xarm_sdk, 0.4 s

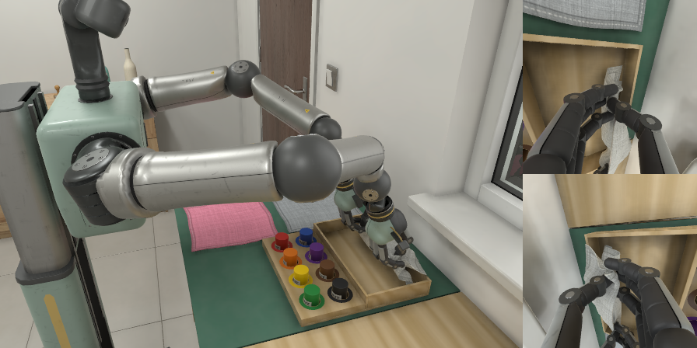R 680 -231 90, 39 0 -92, -92 0 -39, 0, tips 0 -3 142, 23 2 143, 0 14 148, -23 1 144. L 681 -61 73, 39 -1 -92, 92 0 39, 0, tips 0 5 142, 23 2 143, 0 -13 148, -23 1 143. Base. Camera 175 -890 721, 23 86 -46, 96 -27 -2
right.set_servo_cartesian([680.4, -231.2, 90.0, -157.3, 0.2, -90.1])
right.set_gripper_position(0)
right.move_thumb(0.0, -2.6, 141.6)
right.move_index(23.0, 1.7, 143.3)
right.move_middle(0.0, 14.0, 148.4)
right.move_ring(-23.0, 1.5, 143.7)
left.set_servo_cartesian([680.8, -61.0, 73.1, 157.3, 0.2, 89.7])
left.set_gripper_position(0)
left.move_thumb(0.0, 4.6, 142.3)
left.move_index(23.0, 2.1, 143.2)
left.move_middle(0.0, -12.6, 148.3)
left.move_ring(-23.0, 1.2, 143.4)
base.move(0.0, 0.0, 0.0)

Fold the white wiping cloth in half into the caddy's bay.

right.set_servo_cartesian([672.2, -230.0, 79.1, -157.3, 0.2, -90.1])
right.move_thumb(0.0, 4.8, 138.2)
right.move_index(23.0, 1.0, 143.0)
right.move_middle(0.0, 0.1, 143.1)
right.move_ring(-23.0, 0.6, 143.6)
left.set_servo_cartesian([670.6, -61.2, 63.4, 158.7, 0.1, 89.7])
left.move_thumb(0.0, -4.6, 137.7)
left.move_index(23.0, 1.8, 143.2)
left.move_middle(0.0, 2.0, 142.6)
left.move_ring(-23.0, 2.0, 143.0)
base.move(0.0, 0.2, 0.0)
